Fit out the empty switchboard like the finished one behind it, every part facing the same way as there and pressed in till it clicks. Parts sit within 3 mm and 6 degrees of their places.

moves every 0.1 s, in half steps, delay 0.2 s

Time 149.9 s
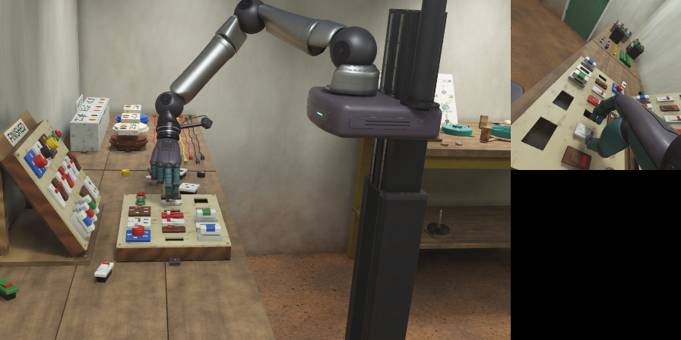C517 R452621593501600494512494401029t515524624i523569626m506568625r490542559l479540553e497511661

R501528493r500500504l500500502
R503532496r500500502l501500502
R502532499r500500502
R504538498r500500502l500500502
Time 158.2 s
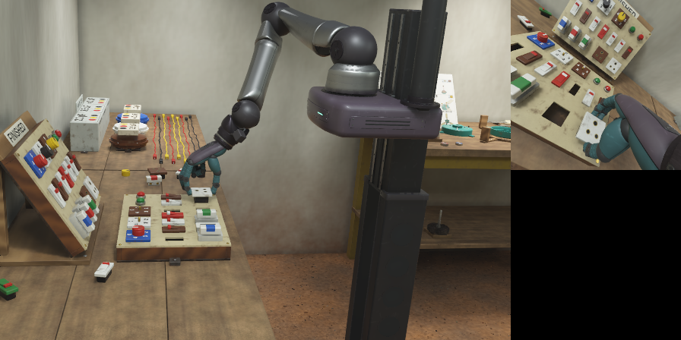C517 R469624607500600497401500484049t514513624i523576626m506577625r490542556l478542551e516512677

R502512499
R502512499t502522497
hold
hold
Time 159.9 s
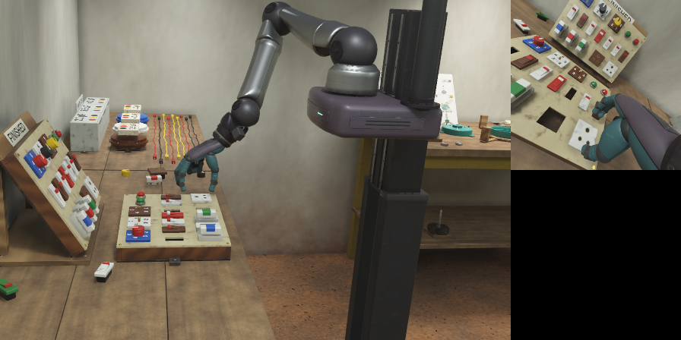C517 R465621607494600498401493485060t515509624i524584626m506584626r490540562l479539557e517513678

R486518498500500509500r500500502
R497528499r500500502
R502532499r500500502
R502532499
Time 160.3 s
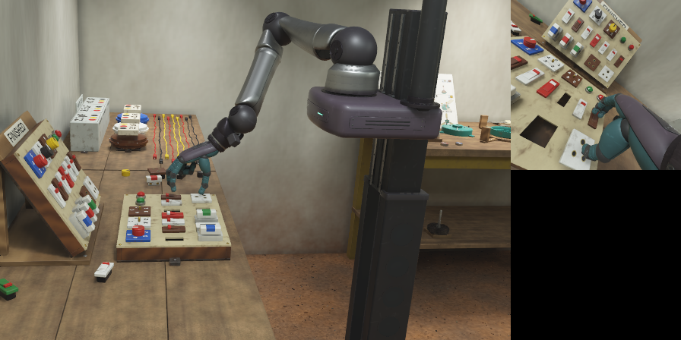C517 R461624607487599497402486485060t515509624i524584626m506584626r490540565l478539559e517519679

R501540502
R501538502t502500501
R499534503
R499510503e514524509
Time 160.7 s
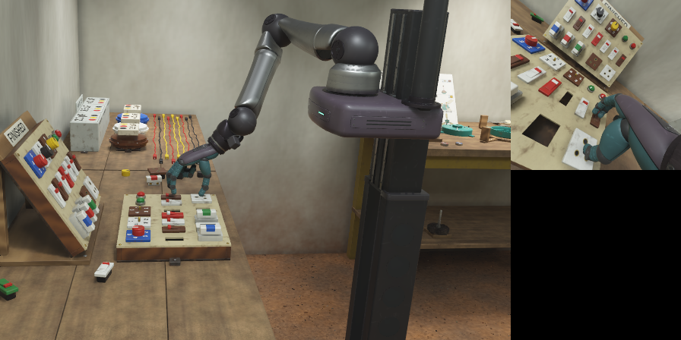C517 R461624607489599498402489484058t513511623i524584626m506584626r490540566l478539559e515518678

R499488503t503498502e519508511
R498484501t503498502
R500484500t502498501
Rt500500499
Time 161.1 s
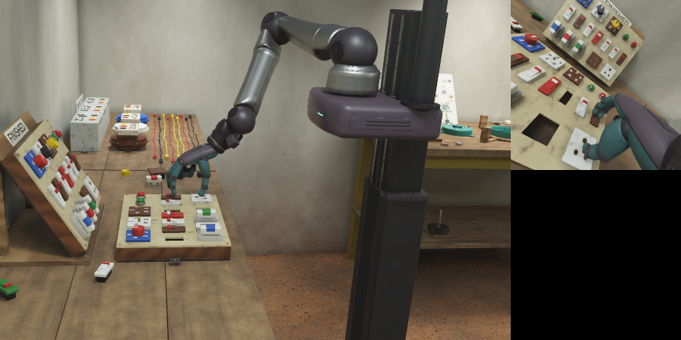C517 R461624607488599498402488485059t516510625i524584626m506584626r490540566l478539559e516518678

Rt499500499
hold
Rt499500500
R495498516500498500500t499493500i500507500m500507500
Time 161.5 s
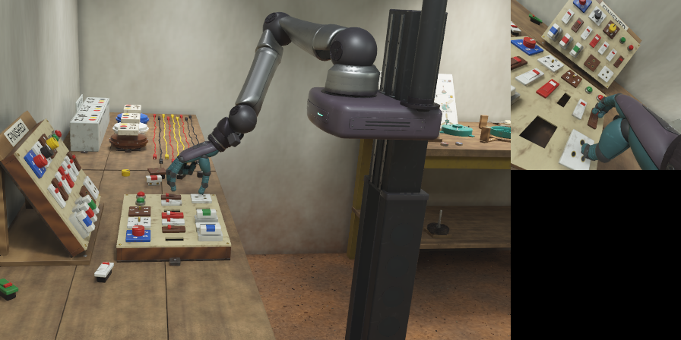C517 R461622607486599498402486485060t515509624i524584626m506584626r490540566l478539559e517518679

R481496546501496497500
R465496581503492496500t500495500e531452511
R452498608502490495500e535446511
R446500622501490493500e534452510
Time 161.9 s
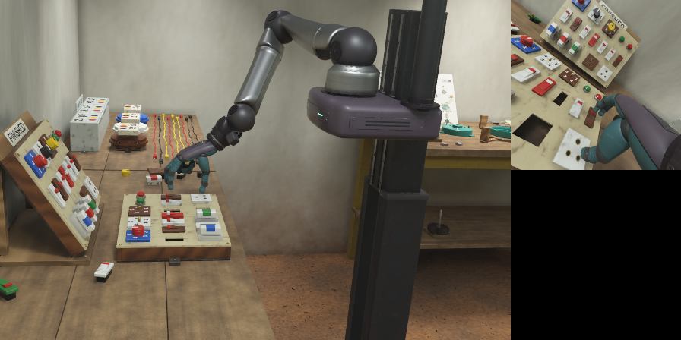C517 R457622615488599498402488482073t515503624i524591626m506591626r490540566l478539559e519514679

R443502630501490493500
R442504633501490493500
R442504633504488494500
R441504631504488494500
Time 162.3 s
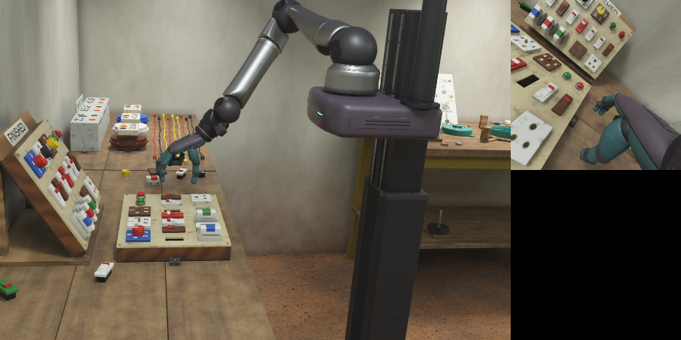C517 R449623633492600498403491477073t515503624i524591626m506591626r490540566l478539559e524507681

R443504630504488494500
R443504630502490495500
R443504630502490495500
R444508628502490495500
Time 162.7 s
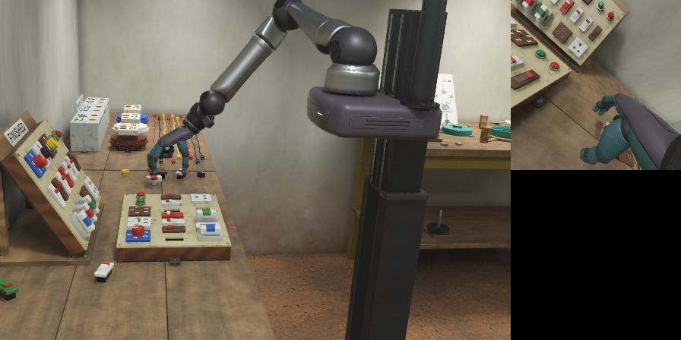C517 R439623655495600499405495470073t515503624i524591626m506591626r490540566l478539559e523507680

R446510622504490494500
R455514604504492494500
R466516578503494496500
R480516548
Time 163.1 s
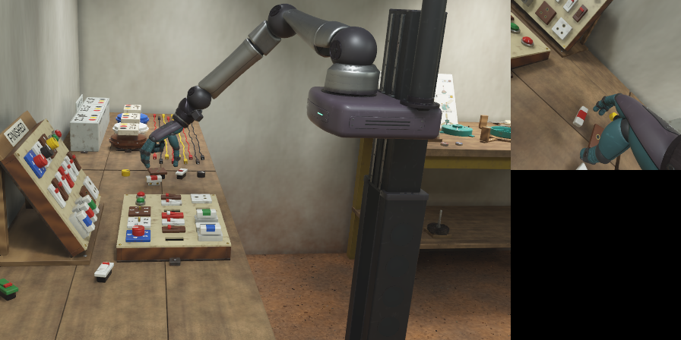C517 R431625675499600499406499465073t515503624i524591626m506591626r490540566l478539559e519514679

hold
R497504508
hold
hold
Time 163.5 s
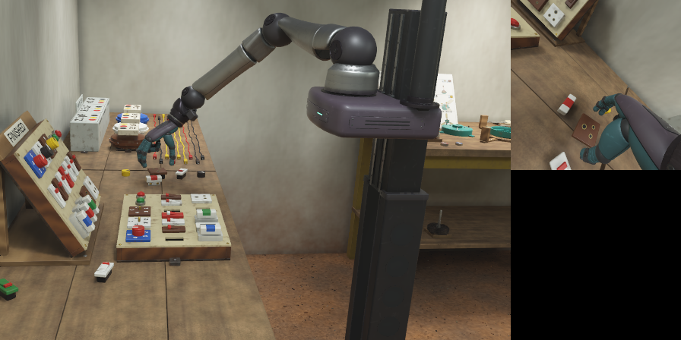C517 R428628682500600500407500464073t515503624i524591626m506591626r490540566l478539559e517518679

R502498499
R502500499t500505500i500496500m500495500
R502512499
R501526497502500499500i500496500m500495500
R501532497t500504500i500496500m500495500
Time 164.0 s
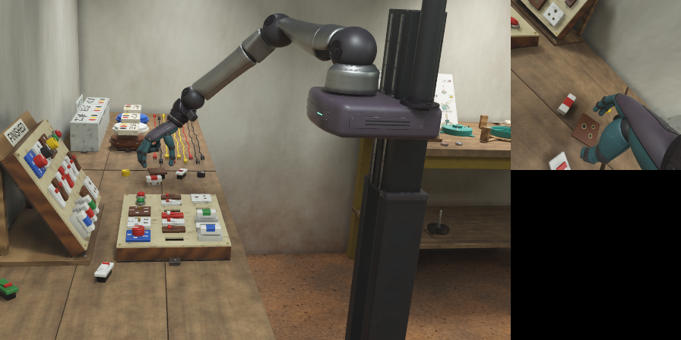C517 R428628682500600500407500464066t515506624i524588626m506587626r490540566l478539559e517519679

R501528497t500504500i500496500m500495500
Rt500504500i500495500m500495500
R502506499t500504500i500495500m500495500
Rt500504500i500495500m500494500
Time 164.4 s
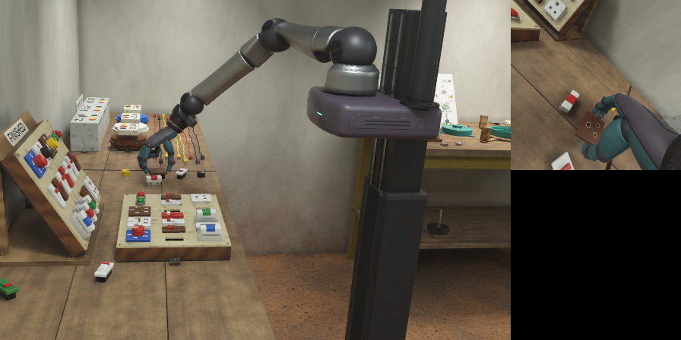C517 R428633681500600501407501464055t515511624i524582626m506581626r490540566l478539559e516523678

Rt500504500i500495500m500494500
Rt500499500i500495500m500500499
Rt500504500i500499500m500498499
Rt500513498i500496499m500494498r500501498l500500498
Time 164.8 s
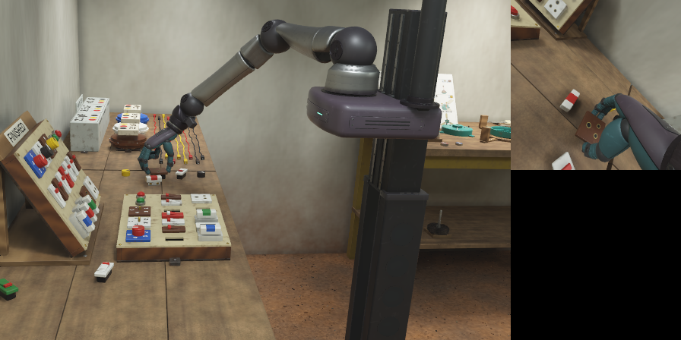C517 R428633681500600501407501464051t515511625i524578626m506578626r490540566l478539559e516523678

Rt501521497i499493499m500490498r500500497
Rt501521497i499491499m500490498r500500497l501500497
R502490499t501521497i499489499m500488498r500500497
R504464495500506500500m500488497r500500497l501501498
R506434490500514500500r500500497l500501498
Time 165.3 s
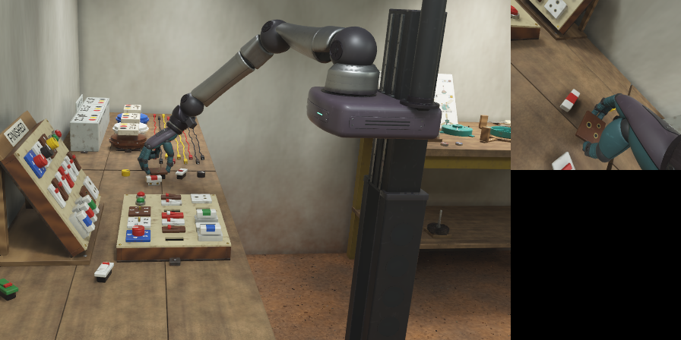C517 R428633681500600501407501464049t515514624i524578625m506578625r490540563l479540557e516523678

R513414473500528500500i499490498r500500497l500500498
R524416454500538500500l500500498
R535438433500544500500t502522496r500501497l500501498
R543462417500548500500
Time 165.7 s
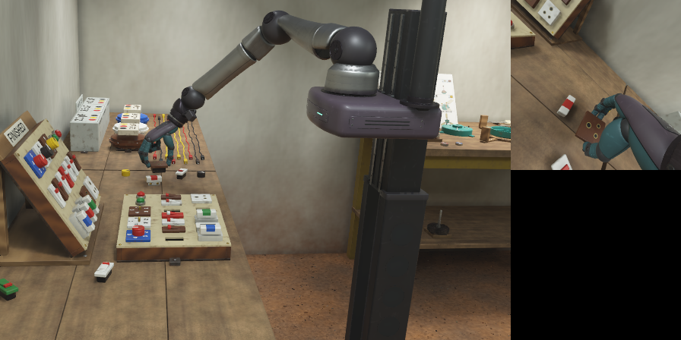C517 R429622678500600501403500475049t515513624i524577625m507577625r490540559l479540554e517509677

R547482408500548500500
R548492406500548500500r499501499l500501498
R550496405500548500500e465446448
R550496405500548500500
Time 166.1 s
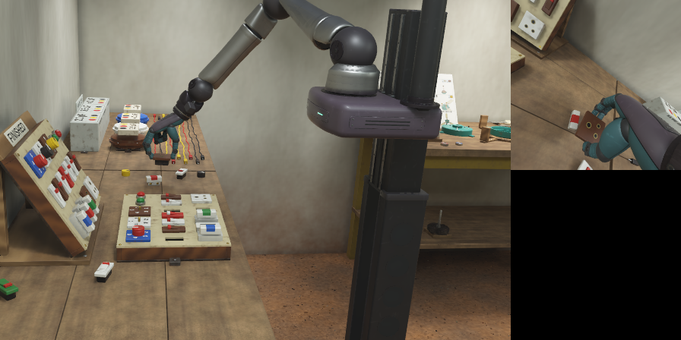C517 R435618664500600500400500502049t515513624i524577625m507577625r490541557l478542552e514494670

R553498406500548500500r500502499
R553498406500548500500
R552498404502548499500
R550498405501548497500
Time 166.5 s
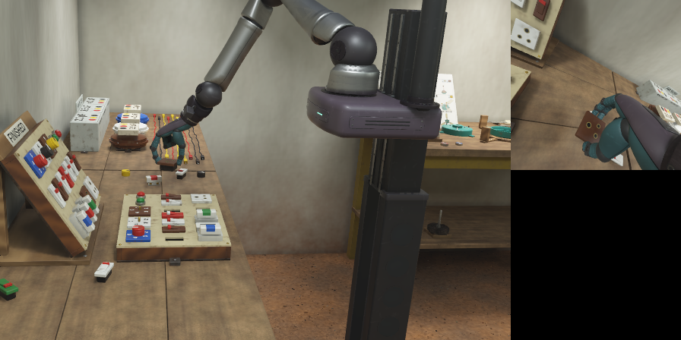C517 R442617651500600500403500526049t516513624i524577625m507577625r490543556l478542551e508488663

R550498405501548497500e448500443
R550500405500548500500
R552500404500548500500
R550500405500548500500
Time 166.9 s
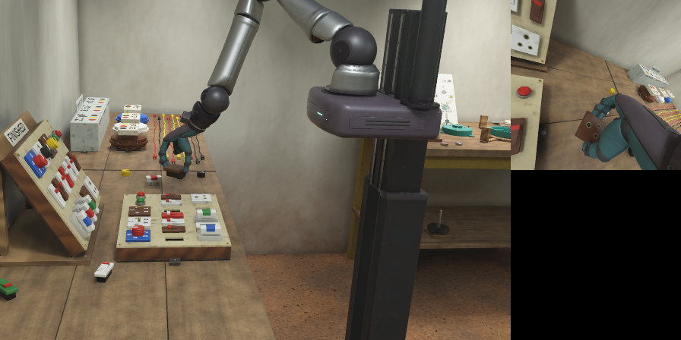C517 R451617633500600500416500554049t516513624i524577625m507577625r490543556l478542550e500487653

R550498405500548500500
R550500405501548497500e449532441
R550498405501548497500e451536440
R550500405501548497500e453542439
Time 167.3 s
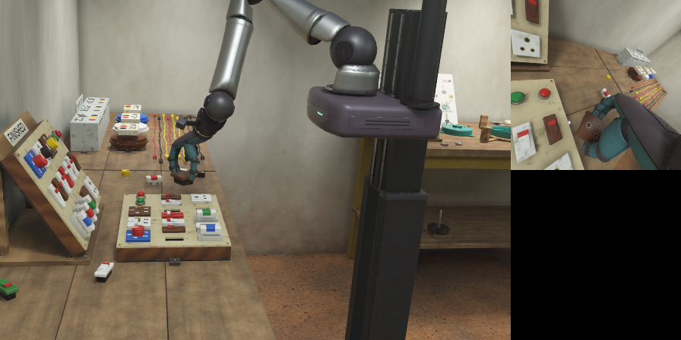C517 R458617620500600500431500573049t516513624i524577625m507577625r490543556l478542550e491491644

R550498405500548500500
R550500405500548500500
R549504407500548500500
R547512413500546500500
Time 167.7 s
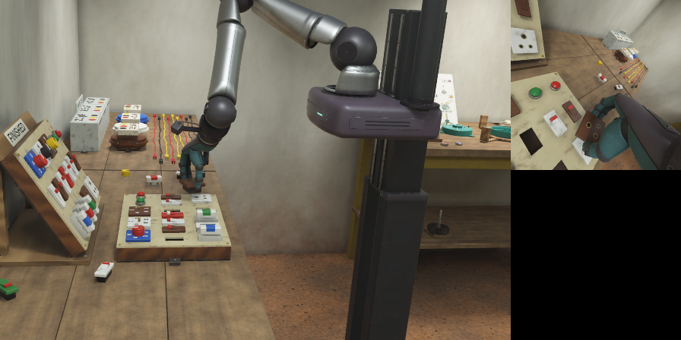C517 R465617604500600500453500588049t516513624i524577625m507577625r490543556l478542550e484498634

R537520432500540500500
R525526451500530500500e477552464
R514522475499518498500e486538482
hold
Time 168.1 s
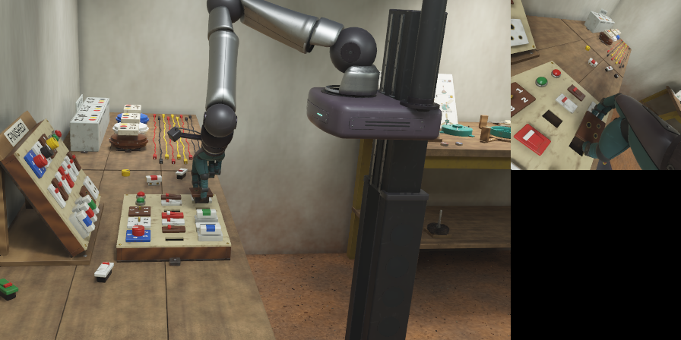C517 R473620590500600500479500598049t516513624i524577625m507577625r490543556l478542550e479505624

hold
hold
hold
hold
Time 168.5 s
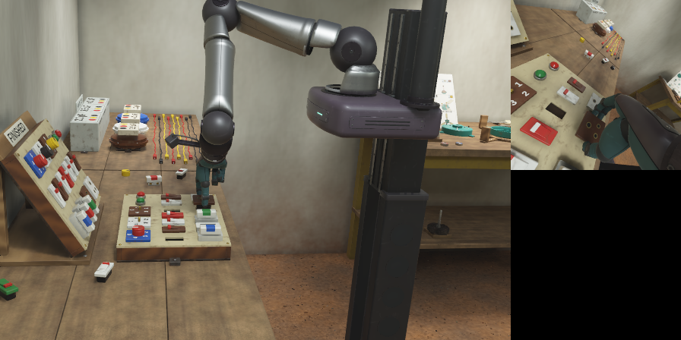C517 R473622588501600500482501598049t516513624i524577625m507577625r490543556l478542550e478508623

hold
hold
R502498504
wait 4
R501500502
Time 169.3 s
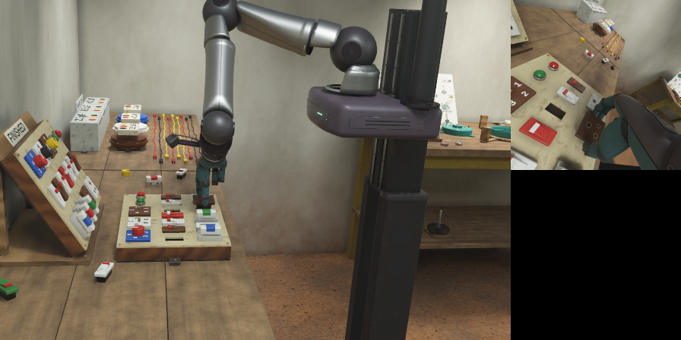C517 R473622589501600500482501598049t516513624i524577625m507577625r490543556l478542550e478508623

R502504504503498501500
R500508504
R502510504
R501512502
R503512501
R501512502
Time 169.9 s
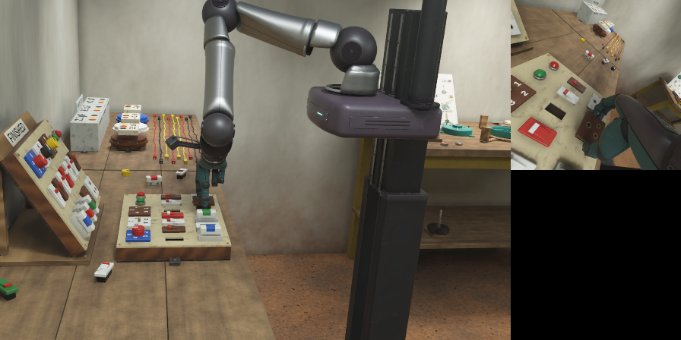C517 R473623589501600501481499598049t516513624i524577625m507577625r490543556l478542550e477509623

R501512502
R501512502
R503514501
R503510501
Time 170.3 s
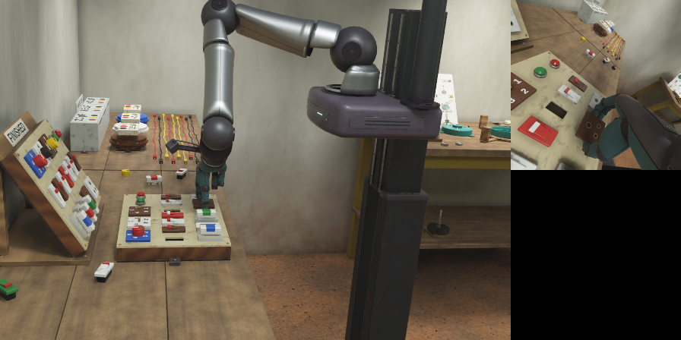C517 R473625589501600501481499598049t516513624i524577625m507577625r490543556l478542550e477511622

hold
hold
hold
hold
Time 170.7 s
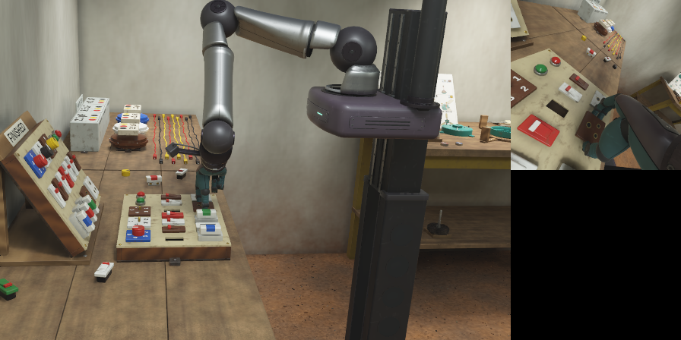C517 R473627589501600501481499598049t516513624i524577625m507577625r490543556l478542550e477512622

hold
Rt501511499i500495499m499495499
R501498502t500501500i500499500m500499500
R501496502t500498500i500502500m500502500
R501492502t500496500i500504500m500504500
R503474501t500496500i500506500m500507500r500499502l500499501
R502458504t500498500m500505500r500496504l501498505
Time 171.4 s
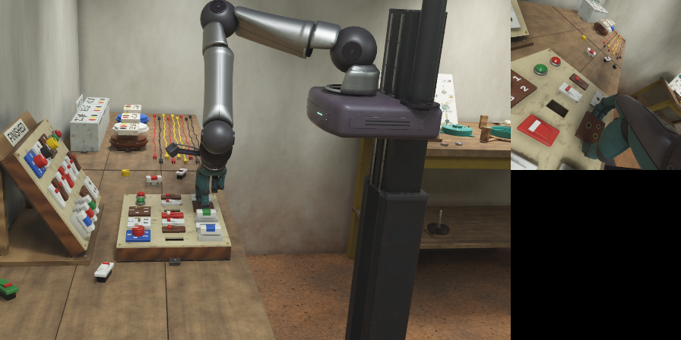C517 R473627589501600501481499598053t516511624i524579625m507579626r490543556l478542550e477511622

R498460519507500501500t499500500i500502500r500499505l500498504
R498476535515500503500r500499503l501498505
R496494545521500505500t500501500r500501504l500499504
R496504545521500505500t500501500l501500504e496510488
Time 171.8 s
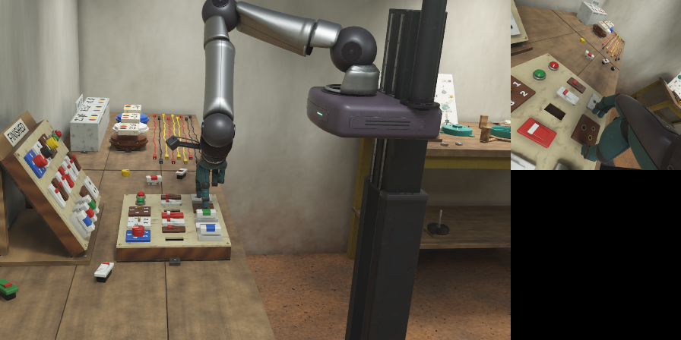C517 R473621591500600502481498598060t515509624i524584625m507584626r490541560l478540555e478507622

R499512532515500503500r500500503l500500502e495518496
R501520520r500500502l501500502e495524494
R502528508
R501532502r500499501
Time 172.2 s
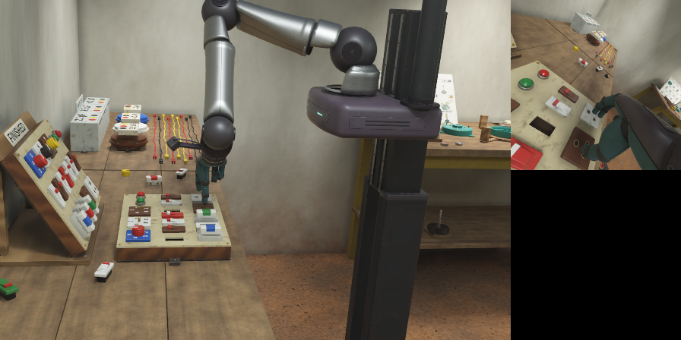C517 R472623598498599513482487597060t515509624i524584625m507584625r490541564l479539559e477509621

R503534501r500499501
R502540504
hold
R503534505t502498501
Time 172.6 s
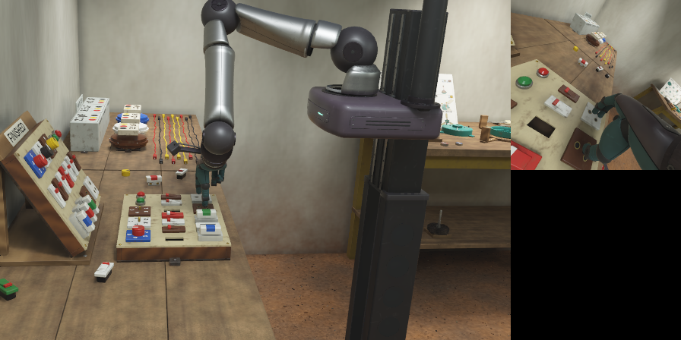C517 R472624597497599511481488598058t514511623i524584625m507584625r490540566l479539560e477510621

R503510505
R503488505509500500500t503497502
R502482504
hold
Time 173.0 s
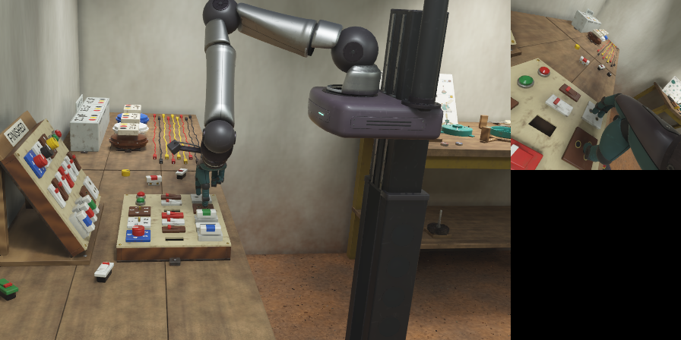C517 R472624598498600510481490598058t514511623i524584625m507584625r490540566l479539560e477509622

Rt500501500
Rt499501500
hold
hold
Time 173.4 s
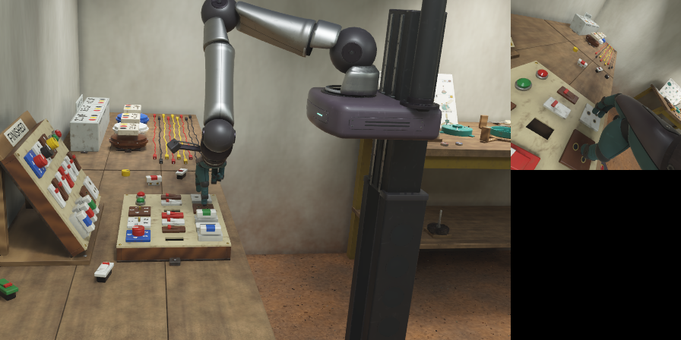C517 R472622598498599513481487597060t516509625i524584625m507584625r490540566l479539560e477508621

R494484528500492500500t499504500i500495500m500495500
R486470556497482499500e523456549
R475468591496470500500i500495500m500495500e537438576
R470476612495462498500t500503500i500496500m500495500e546436586
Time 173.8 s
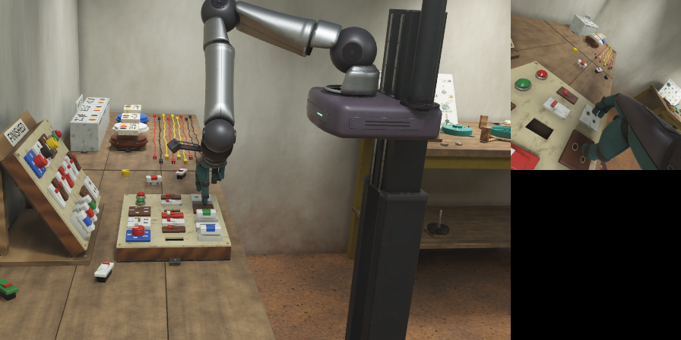C517 R472621599497599514479486597055t515511625i524581625m506582626r490540566l479539560e478505623

R467488625495456498500t500503500e554440592
R466494627495454498500t500504500e560444591
R465498630496452497500t500502500i500498500m500499500e563448589
R465498628496452497500t501508499i499495500m500496499r500500499l500500498e567454583
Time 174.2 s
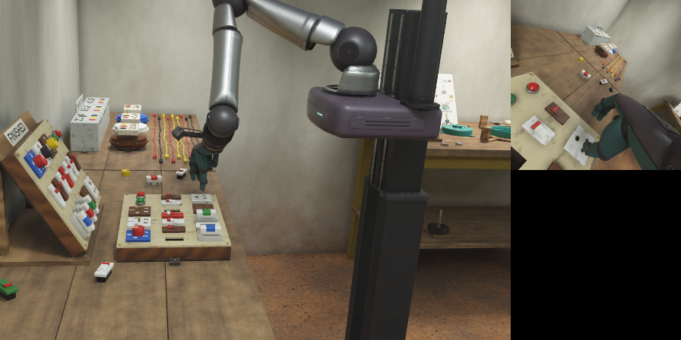C517 R466618617496599510459489591046t515515625i524576625m506576626r490540566l479539560e486495638

R465498628496452497500t500501500i499500500m500501500r500500501l500500499e570458579
R465498628496452497500i500502500m500501500r500500501e572464575
R465498628496452497500t500498500l500500501
R465498628496452497500
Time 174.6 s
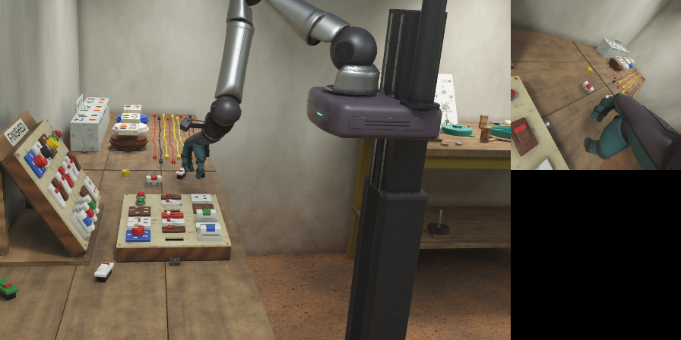C517 R459618640496600506434493575041t515519625i523575625m506575625r490540566l479539559e498488651

R465498628496452497500
R465500628496452497500
R465504628498452496500e571520574
R466510627497454495500e571538578
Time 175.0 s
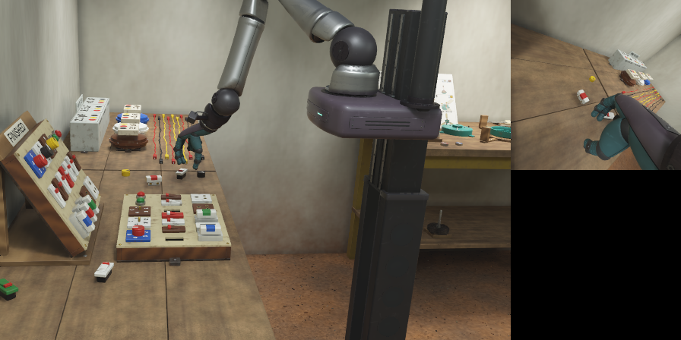C517 R453618661496600502416496554043t515518624i524576625m506575625r490540566l479539560e509485661

R470526617497456495500
R473538601498458496500
R484548569499466498500
R492546542499474498500
